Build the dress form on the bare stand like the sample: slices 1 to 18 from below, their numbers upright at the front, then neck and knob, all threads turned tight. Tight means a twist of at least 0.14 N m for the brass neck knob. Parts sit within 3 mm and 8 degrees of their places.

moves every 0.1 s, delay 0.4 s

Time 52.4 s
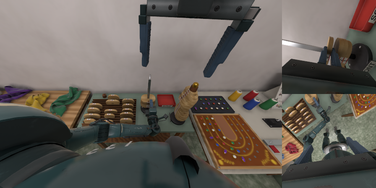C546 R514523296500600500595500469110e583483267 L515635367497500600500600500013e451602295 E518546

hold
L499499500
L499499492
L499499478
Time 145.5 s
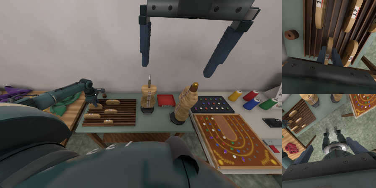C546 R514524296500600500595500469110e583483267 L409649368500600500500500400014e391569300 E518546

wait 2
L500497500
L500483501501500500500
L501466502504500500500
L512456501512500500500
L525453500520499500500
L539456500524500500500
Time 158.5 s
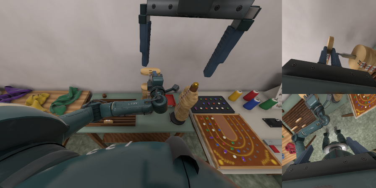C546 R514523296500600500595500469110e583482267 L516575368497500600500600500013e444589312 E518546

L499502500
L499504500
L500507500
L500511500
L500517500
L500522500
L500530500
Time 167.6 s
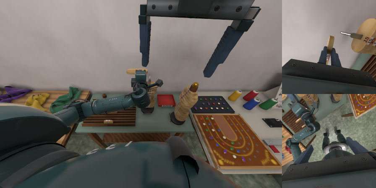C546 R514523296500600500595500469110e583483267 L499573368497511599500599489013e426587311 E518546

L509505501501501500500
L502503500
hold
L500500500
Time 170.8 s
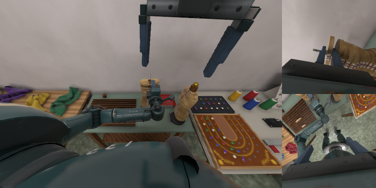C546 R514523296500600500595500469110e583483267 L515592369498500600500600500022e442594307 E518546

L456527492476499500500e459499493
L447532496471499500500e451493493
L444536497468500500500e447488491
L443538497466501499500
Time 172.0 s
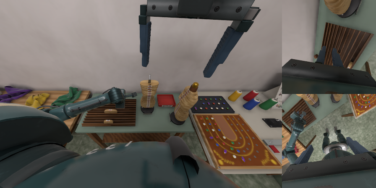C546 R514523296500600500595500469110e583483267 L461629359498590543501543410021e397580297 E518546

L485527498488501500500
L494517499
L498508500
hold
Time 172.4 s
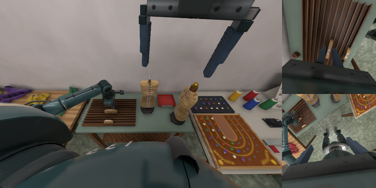C546 R514523296500600500595500469110e583483267 L444644358500600504501504400021e396578299 E518546

hold
hold
hold
hold
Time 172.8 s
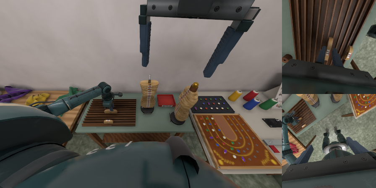C546 R514523296500600500595500469110e583483267 L442648358500600500500500400021e398579299 E518546

L500509499
L501517499
L501516499
L500510500
L500505500
hold
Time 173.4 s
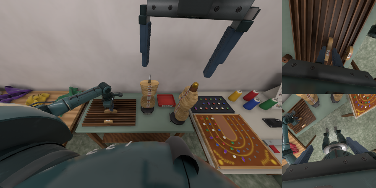C546 R514523296500600500595500469110e583483267 L442651358500600500501500400021e399580299 E518546

hold
hold
L500499500500499500487
hold
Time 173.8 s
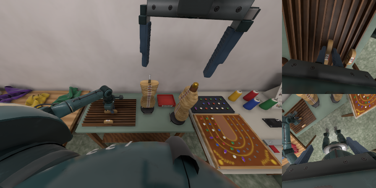C546 R514523296500600500595500469110e583483267 L442655358500600500501500400021e400582299 E518546

hold
hold
hold
hold
hold
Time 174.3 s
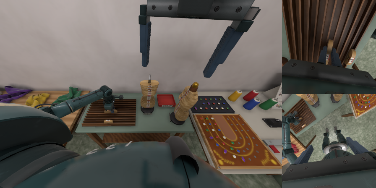C546 R514523296500600500595500469110e583483267 L442655358500600500501500400014e400581299 E518546

hold
L500492501
L500476501501500500500
L500459502506500500500
L501446503511500500500
L508442504517500500500
L521444507524500500500
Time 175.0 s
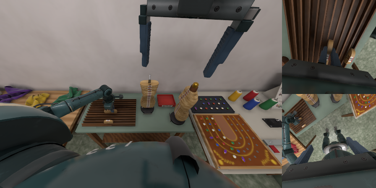C546 R514523296500600500595500469110e583483267 L442650358500600501501501400013e398580299 E518546

L532447509528500500500
L538448511531500500500
L541448511533500500500
L543447510534500500500
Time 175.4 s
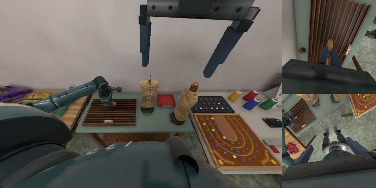C546 R514523296500600500595500469110e583483267 L447626360499596527501527404013e390571297 E518546

L543445509533500500500
L542444508533499500500
L541447508532499500500
L540451506530500500500
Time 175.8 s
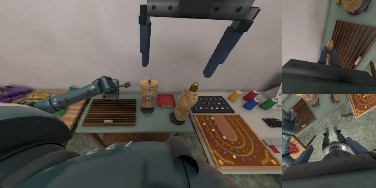C546 R514523296500600500595500469110e583483267 L464603364498572569501569428013e396576300 E518546

L542460505526500501500
L546475505520500501500
L549488504515500500500e545507512
L547497504512500500500e542505509
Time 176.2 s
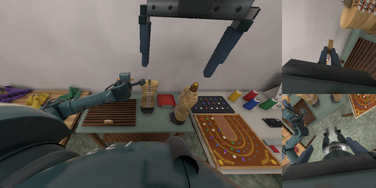C546 R514523296500600500595500469110e583483267 L482580368498533594501595467013e412583308 E518546

L542501503509500500500
L537502502507501500500
L528503502505501500500
L515504501
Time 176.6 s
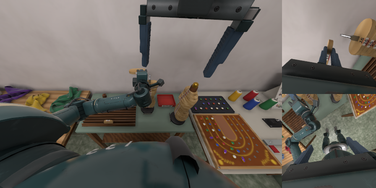C546 R514524296500600500595500469110e583483267 L503573370497508600500600492013e432587313 E518546

L506504501501500500500
hold
hold
hold
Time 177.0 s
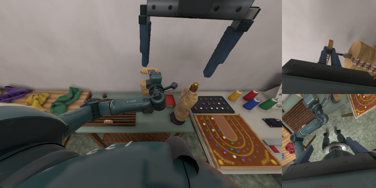C546 R514523296500600500595500469110e583483267 L515574371497500600500600500013e443588313 E518546

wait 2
L500502499
L501504498
L501507498
L500512499
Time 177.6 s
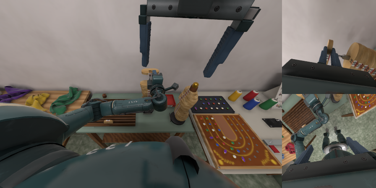C546 R514523296500600500595500469110e583483267 L516575371497500600500600500013e444588313 E518546

L500519500
L500525500
L500524500
L500520500e498503497
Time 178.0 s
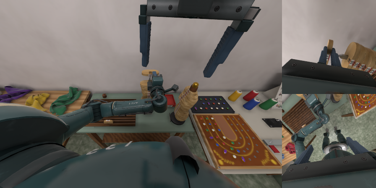C546 R514523296500600500595500469110e583483267 L516577370497500600500600500013e444589312 E518546

L500511500
hold
hold
hold
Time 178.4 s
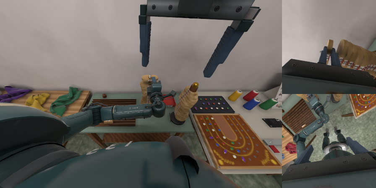C546 R514523296500600500595500469110e583483267 L516587370497500600500600500013e443592310 E518546

hold
L500500500500500500510
L500500500500500500508
hold
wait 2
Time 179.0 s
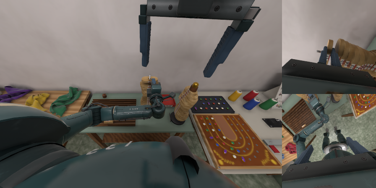C546 R514523296500600500595500469110e583483267 L516589370497500600500600500013e443592310 E518546

hold
L500500493
L500500480
L491505475495500500500
L477515482487500500500
L463524491480500500500
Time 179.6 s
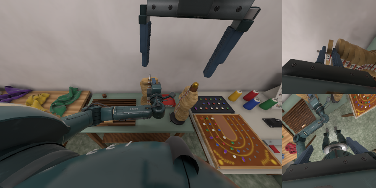C546 R514523296500600500595500469110e583483267 L516589370497500600500600500021e443592309 E518546

L454531495475500500500e455497492
L449535496471500499500e450491492
L448536494470500499500
L448537490470500500500
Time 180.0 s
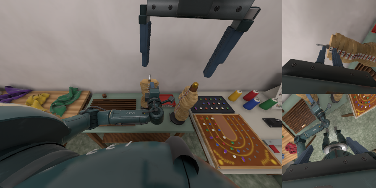C546 R514523296500600500595501469110e583483267 L511592362497509600500600491021e438595306 E518546

L450539485469500500500
L452540480469501500500
L453541477469500500500
L454540475469500500500
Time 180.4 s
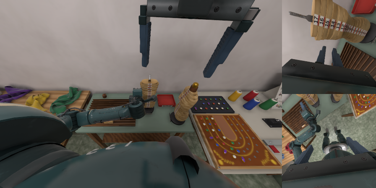C546 R514524296500600500595501469110e583483267 L490607359498549587501587451021e417592302 E518546

L455539475469500500500
L457537475470500500500
L459533476472500500500
L467531481478500500500
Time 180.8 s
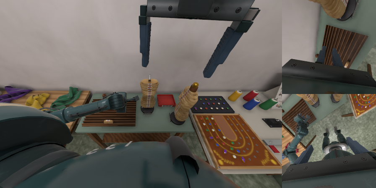C546 R514524296500600500595500469110e583483267 L465626350499586551501551414021e394580294 E518546

L478531487485500499500
L488526492491500500500
L496516496
L500507499
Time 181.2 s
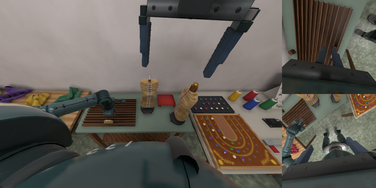C546 R514524296500600500595500469110e583483267 L447641339499599511501511401021e387573291 E518546

L500502500500500500500
hold
L500500501
hold
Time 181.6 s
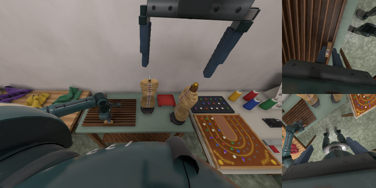C546 R514524296500600500595500469110e583483267 L442650336500600500501500400021e387574290 E518546

hold
hold
L500508500
L500515500
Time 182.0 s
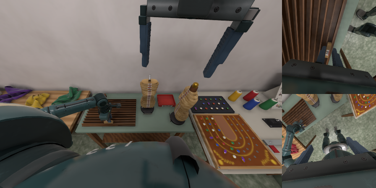C546 R514524296500600500595500469110e583483267 L442651337500600500501500400021e387575290 E518546

L500514500
L500509500
L500505500
hold
hold
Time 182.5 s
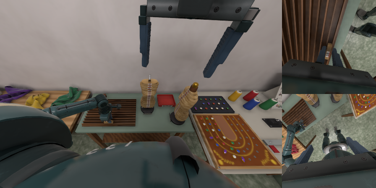C546 R514524296500600500595500469110e583483267 L442655337500600500501500400021e389577290 E518546

hold
L500500499500500500487
hold
hold
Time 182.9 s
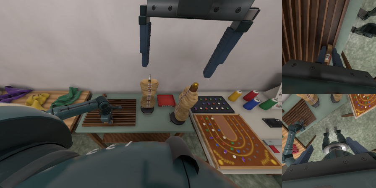C546 R514524296500600500595500469110e583483267 L442657337500600500501500400021e389577290 E518546

hold
hold
hold
L500500500500500500504
hold
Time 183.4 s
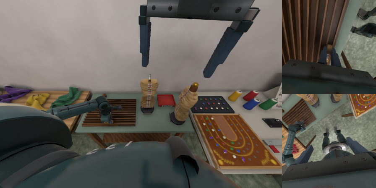C546 R514524296500600500595500469110e583483267 L442657337500600500501500400013e389577290 E518546

L500491501501500500500
L500475501502500500500
L504460505508500500500
L511450511517500500500
L520447517524500500500
L530447523529500500500
L535446526531500500500
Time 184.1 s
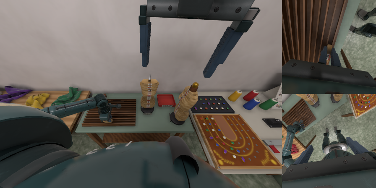C546 R514524296500600500595500469110e583483267 L443646338500600506501506400013e386573290 E518546

L536446527531499500500
L536445527531499500500
L536444526531500500500
L536444525530500500500
